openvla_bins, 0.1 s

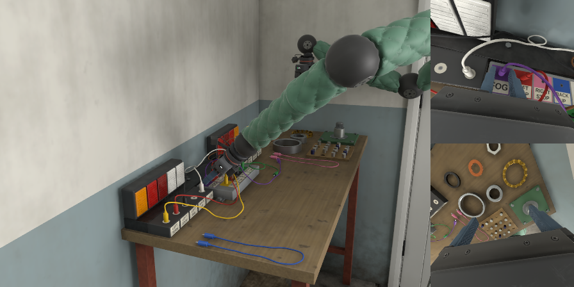R 429 -257 1962, 3 95 30, 74 -22 63, 110. L -24 124 1458, -62 60 50, 42 -29 86, 28. Camera 604, -3 -95 -30

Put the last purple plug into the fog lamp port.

128 128 128 128 128 128 255 135 120 121 128 128 128 65
